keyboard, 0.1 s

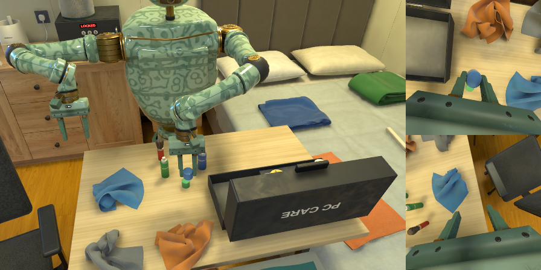R -422 616 833, 6 96 -26, -98 0 -21, 60. L -47 693 737, 3 96 -27, -99 0 -11, 31. Base. Camera 811, 0 59 81, 100 0 0

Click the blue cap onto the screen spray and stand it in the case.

L> d5 r3 w16 q1 x9
